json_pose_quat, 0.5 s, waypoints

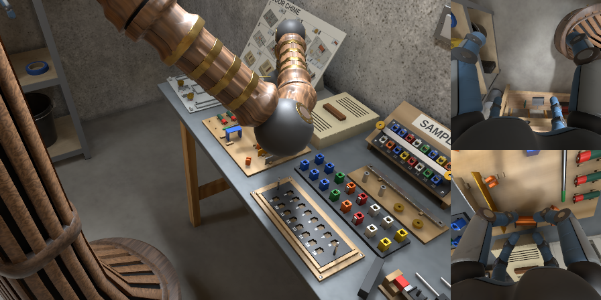R 592 -368 60, 0 0 -100, 100 8 0, 51, tips 0 -35 179, 35 0 179, 0 35 179, -35 0 179. L 293 653 277, 0 0 -100, 39 -92 0, 195, tips 0 110 179, 110 0 179, 0 -110 179, -110 0 179. Base. Camera -300 -779 788, 61 43 -66, 57 -82 0
{"right": {"position": [0.592, -0.368, 0.060], "rotation": [0.000, -0.679, -0.734, 0.000], "gripper": 0.051, "thumb": [0.000, -0.035, 0.179], "index": [0.035, 0.000, 0.179], "middle": [0.000, 0.035, 0.179], "ring": [-0.035, 0.000, 0.179]}, "left": {"position": [0.293, 0.653, 0.277], "rotation": [0.001, -0.980, -0.197, 0.001], "gripper": 0.195, "thumb": [0.000, 0.110, 0.179], "index": [0.110, 0.000, 0.179], "middle": [0.000, -0.110, 0.179], "ring": [-0.110, 0.000, 0.179]}, "base": [0.000, 0.000, 0.000]}

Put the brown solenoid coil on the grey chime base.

{"right": {"position": [0.592, -0.368, 0.039], "rotation": [0.000, -0.676, -0.737, 0.001], "middle": [0.000, 0.036, 0.179], "ring": [-0.035, 0.000, 0.178]}, "left": {"rotation": [0.002, -0.980, -0.197, 0.001]}}
